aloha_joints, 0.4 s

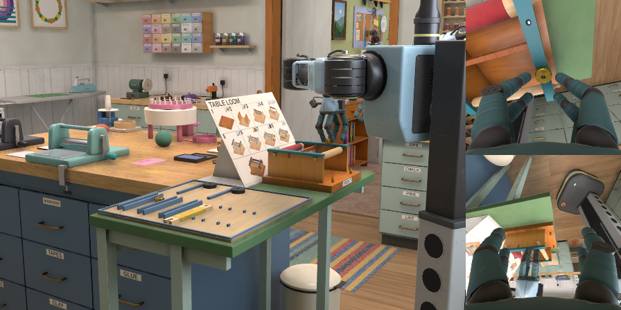R joints -58 135 42 74 -32 77 -9, 521 -262 188, -14 46 -88, -95 -30 0, 112, tips 19 -66 131, 19 66 131, -19 66 131, -19 -66 131. L joints 89 -5 -90 54 -87 91 -17, 506 -69 136, -8 -2 -100, 24 -97 0, 35, tips 19 25 131, 19 -26 131, -19 -25 131, -19 25 131. Torso joints 735. Base. Camera -1029 1111 435, 87 -46 -18, -46 -89 0
[1.556, -0.092, -1.564, 0.941, -1.510, 1.593, -0.292, 0.31, 0.019, 0.025, 0.131, 0.019, -0.026, 0.131, -0.019, -0.025, 0.131, -0.019, 0.025, 0.131, -1.020, 2.355, 0.730, 1.291, -0.556, 1.344, -0.164, 1.00, 0.019, -0.066, 0.131, 0.019, 0.066, 0.131, -0.019, 0.066, 0.131, -0.019, -0.066, 0.131, 0.735, 0.000, 0.000, 0.000]

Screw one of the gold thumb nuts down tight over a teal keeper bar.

[1.558, -0.091, -1.567, 0.938, -1.519, 1.508, 0.767, 0.31, 0.019, 0.025, 0.131, 0.019, -0.026, 0.131, -0.019, -0.025, 0.131, -0.019, 0.025, 0.131, -1.021, 2.355, 0.730, 1.291, -0.556, 1.345, -0.165, 1.00, 0.019, -0.066, 0.131, 0.019, 0.066, 0.131, -0.019, 0.066, 0.131, -0.019, -0.066, 0.131, 0.735, 0.000, 0.000, 0.000]
